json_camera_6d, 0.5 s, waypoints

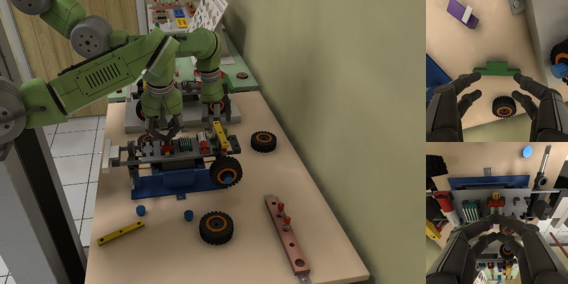R -122 -27 900, -4 60 80, -99 10 -13, 0, tips 19 -6 146, 18 5 145, -18 5 147, -18 -7 146. L 19 -58 1106, 16 83 53, 31 -55 77, 56, tips 19 36 146, 18 -36 147, -18 -36 147, -18 37 147. Base. Camera 670, 0 -81 -58
{"right": {"position": [-0.122, -0.027, 0.900], "rotation": [0.157, 0.793, -0.588, -0.987, 0.100, -0.129], "gripper": 0.000, "thumb": [0.019, -0.006, 0.146], "index": [0.018, 0.005, 0.145], "middle": [-0.018, 0.005, 0.147], "ring": [-0.018, -0.007, 0.146]}, "left": {"position": [0.019, -0.058, 1.106], "rotation": [-0.938, -0.038, 0.346, 0.308, -0.553, 0.774], "gripper": 0.056, "thumb": [0.019, 0.036, 0.146], "index": [0.018, -0.036, 0.147], "middle": [-0.018, -0.036, 0.147], "ring": [-0.018, 0.037, 0.147]}, "base": [0.000, 0.000, 0.000]}

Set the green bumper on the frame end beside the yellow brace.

{"right": {"position": [-0.122, -0.019, 0.906], "rotation": [0.158, 0.797, -0.583, -0.986, 0.096, -0.135], "gripper": 0.000, "thumb": [0.019, 0.000, 0.144], "index": [0.018, -0.005, 0.142], "middle": [-0.018, -0.005, 0.142], "ring": [-0.018, 0.003, 0.142]}, "left": {"position": [0.022, -0.035, 1.122], "rotation": [-0.939, -0.044, 0.342, 0.308, -0.551, 0.776], "gripper": 0.057, "thumb": [0.019, 0.037, 0.146], "index": [0.018, -0.036, 0.147], "middle": [-0.018, -0.037, 0.147], "ring": [-0.018, 0.037, 0.147]}, "base": [0.000, 0.000, 0.000]}
